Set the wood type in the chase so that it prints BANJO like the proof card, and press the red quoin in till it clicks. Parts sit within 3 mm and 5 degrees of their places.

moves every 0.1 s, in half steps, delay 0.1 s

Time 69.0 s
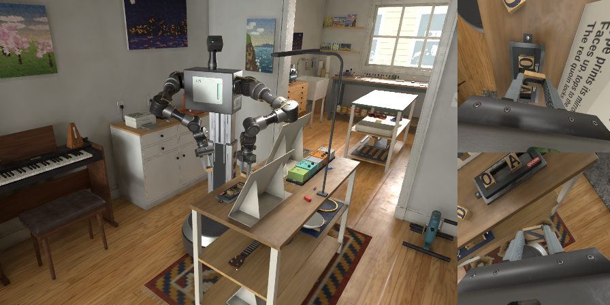C522 R470701676526588459416500446041e396611697 L522699648495600496571501430041e583607662

L464560496505482495500
L482554499503490497500
L494542500
L500524500
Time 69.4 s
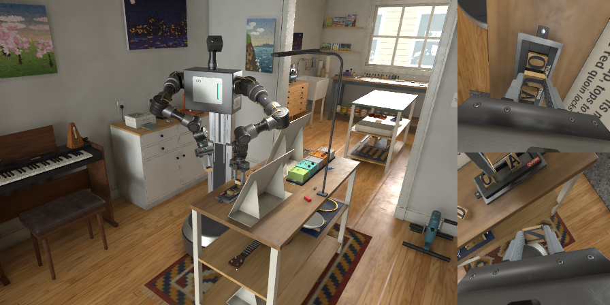C522 R469702676526588459416500446041e396611697 L515710647500600500579500438041e570616657

hold
L500502500
hold
L500502500500498500500
L500502500
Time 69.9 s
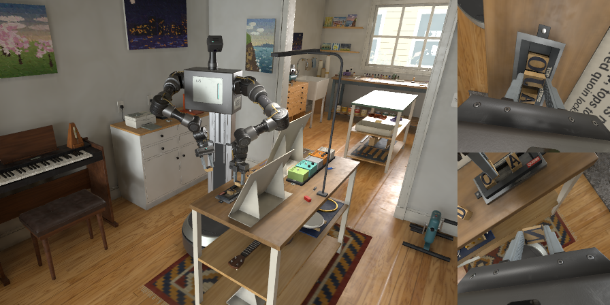C522 R470701676526588459416500446041e396611697 L515711647500600499579500438041e569617657

hold
hold
L500504500
L499508498498500501500
L499510496
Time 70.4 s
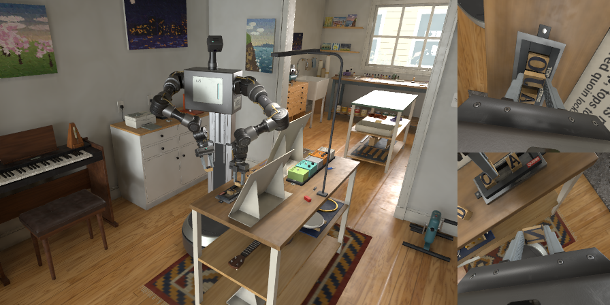C522 R470701676526588459416500446041e396611697 L515711647499600499579500439041e569617657

L499512498
L500514500
L500514500
L501512498
